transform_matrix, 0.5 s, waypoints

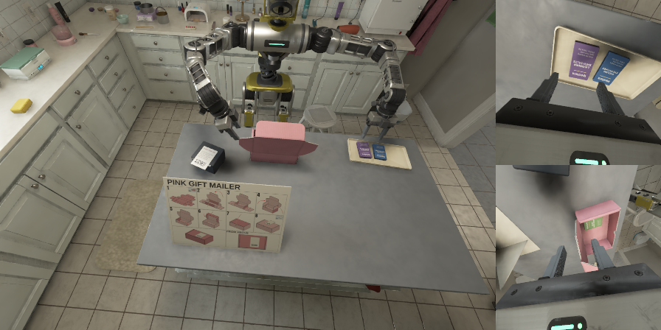R 569 -157 1093, -10 41 -91, -99 3 12, 48. L 436 494 968, 21 -1 -98, 5 100 0, 72. Base. Camera 1146 -100 1715, -56 -1 -83, -5 100 3
right matrix: -0.077 -0.992 -0.102 0.569 -0.912 0.029 0.410 -0.157 -0.403 0.125 -0.906 1.093; gripper: 0.048
left matrix: -0.976 0.054 0.211 0.436 0.052 0.999 -0.015 0.494 -0.212 -0.003 -0.977 0.968; gripper: 0.072
base: 0.000 0.000 0.000

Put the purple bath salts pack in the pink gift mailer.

right matrix: -0.077 -0.992 -0.103 0.569 -0.912 0.029 0.409 -0.157 -0.403 0.125 -0.907 1.092
left matrix: -0.976 0.064 0.210 0.436 0.063 0.998 -0.013 0.500 -0.210 0.001 -0.978 0.894
